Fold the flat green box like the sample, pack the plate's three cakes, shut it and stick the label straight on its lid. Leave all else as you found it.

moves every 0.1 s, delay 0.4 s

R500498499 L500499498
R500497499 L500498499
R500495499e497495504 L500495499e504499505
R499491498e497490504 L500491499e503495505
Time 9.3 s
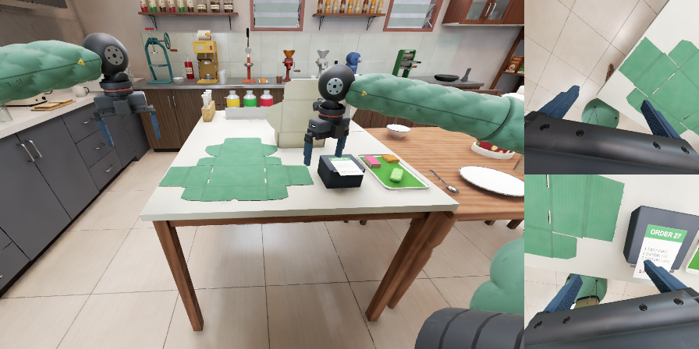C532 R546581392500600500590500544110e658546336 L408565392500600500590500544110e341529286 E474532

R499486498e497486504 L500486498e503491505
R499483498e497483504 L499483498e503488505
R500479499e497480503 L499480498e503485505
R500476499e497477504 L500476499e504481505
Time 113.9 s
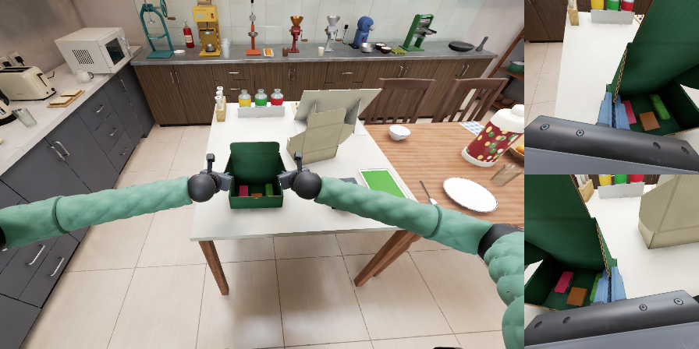C545 R521655400480553582596493527003e647628304 L465655399517553583597508475002e341611304 E498545

R500508495512500500500 L500508495511500500500e503513490
R500507495512499500500 L500508495511500500500e503511491
R500508496512500500500 L501509495512500500500e504512491
R500508496511500500500 L501508496511500500500
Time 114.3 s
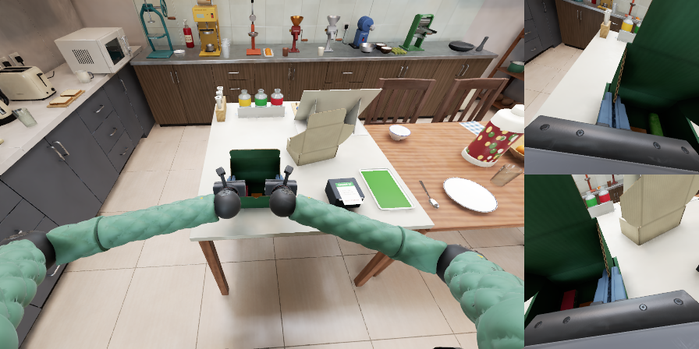C546 R517658398503540592600503495002e631647300 L470658397494539592600498507002e355632303 E498545

R500505497507500500500 L500506497507500500500
R500501498 L500502498
hold
hold
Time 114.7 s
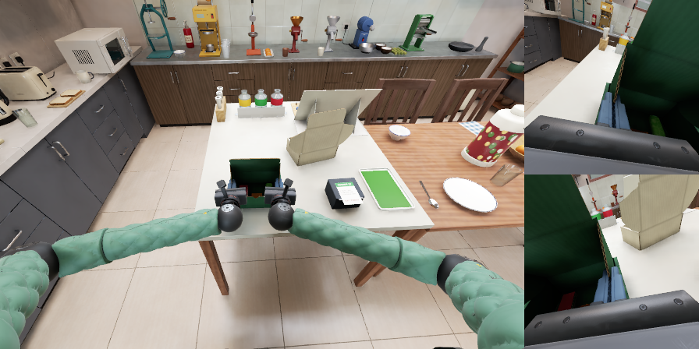C545 R517662397503524597600504496002e631651295 L470662396494524597600496507002e356636299 E498545

L500500499500501500518
hold
hold
hold
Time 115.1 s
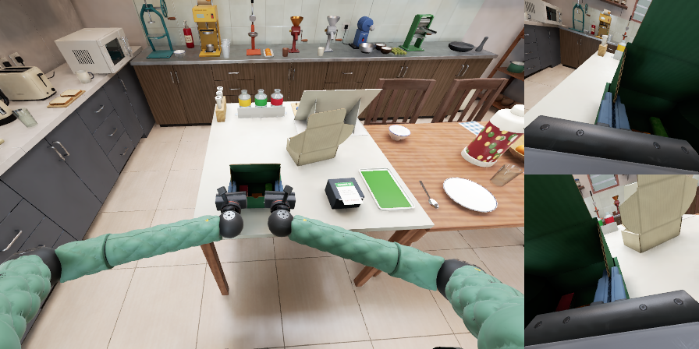C545 R517663396503517598600504496002e631652293 L470663395494517598600496507002e356638297 E498545

L500496490
L501491472e496502493
L495489462e488498487
L482490467499501501500e477489483
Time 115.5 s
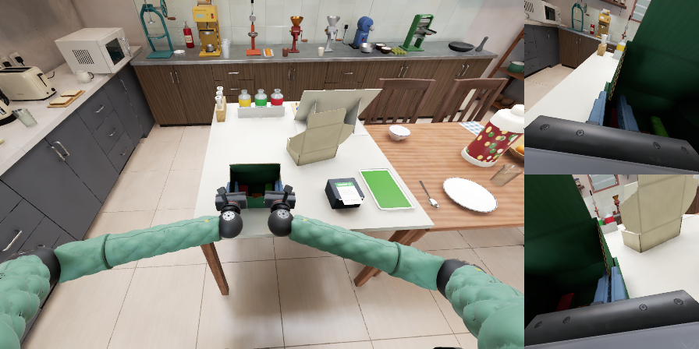C545 R517663396503518598600504496002e631652293 L470664395495517598600496506020e356638297 E498545

L468491483497503504500e467475484
L457491501493506507500e459461487
L461487521488507510500e466453502
L474481538481508514500e480450522
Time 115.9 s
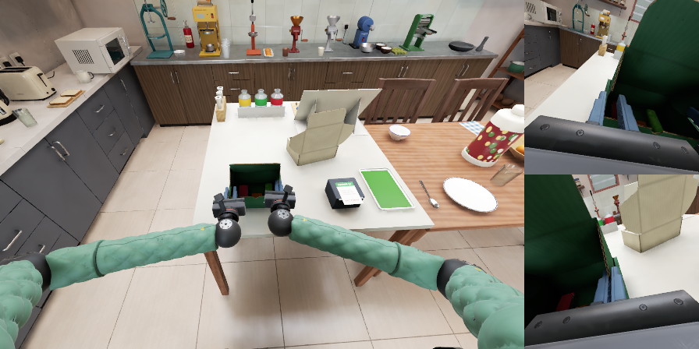C545 R516663396503518598600504497002e631652293 L468661384495518598600496506020e353638294 E498545

L489476545477509518500e494451538
L496473543476511519500e501450543
L499472534476513519540
L502471522477515518540
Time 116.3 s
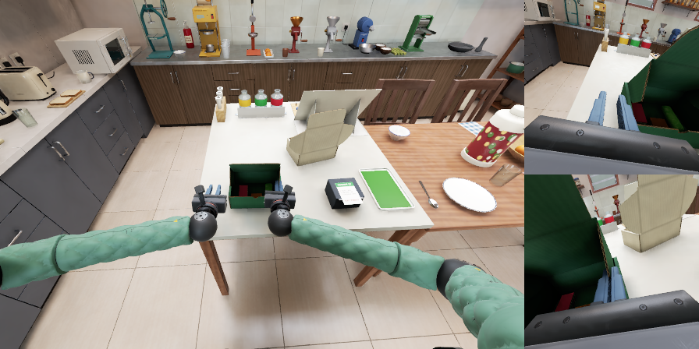C545 R517663396503518598600504496002e632652294 L453657388500530595600508498020e339624289 E498545

L505470512477518517540
L508471506477519516521
L510471503478520515500
L512472501479520515500
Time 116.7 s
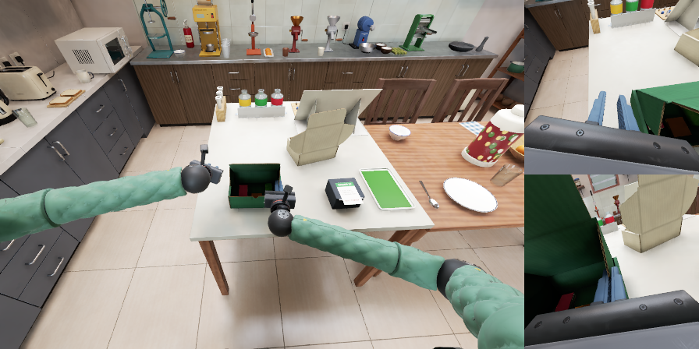C545 R517663396503518598600504497002e631652293 L451647404502560580592530475032e337603304 E498545

L516474499479521514500e522465533
L523477498479523514500
L533479498481525513500
L546487495482526511500
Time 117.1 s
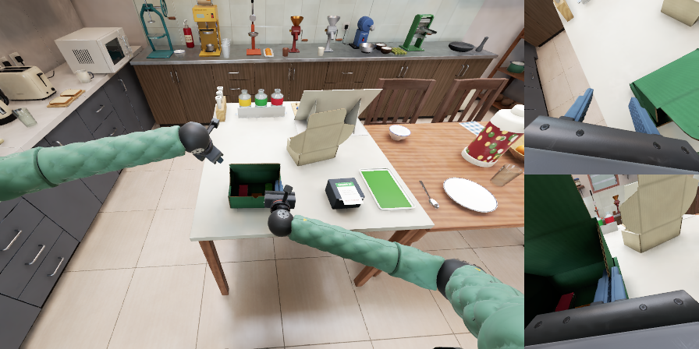C545 R517663396503518598600504496002e632652293 L454635407505582557572536441064e340585316 E498545

L556493493484527509500
L562496492485528507500e558495541
L556501487488524505500e551497533
L538509479492516503500
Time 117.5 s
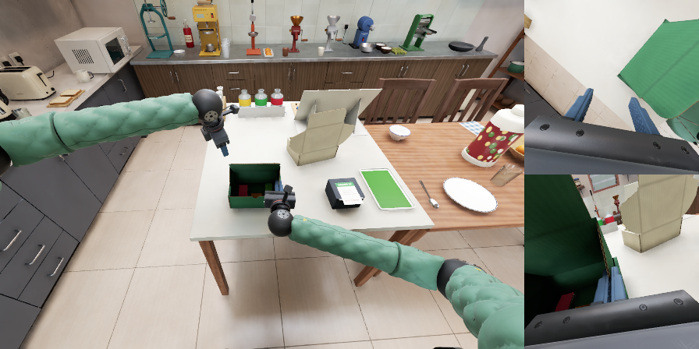C546 R517663396503518598600504497002e632652293 L465626407502595531541527413064e350572329 E498545

L517515475496507502500
L503514479499502500500
L499514484
L499516487
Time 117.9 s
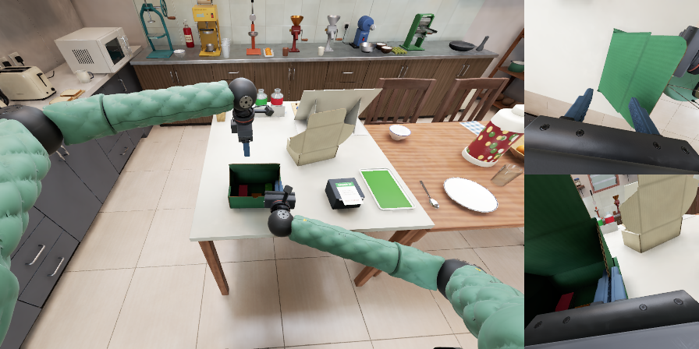C546 R516663395503518598600504497002e631652293 L488626402500599511505511401064e370568344 E498545

L500518490501500500500
L500520493502500500500
L499521497503500500500
L499520500504500500500
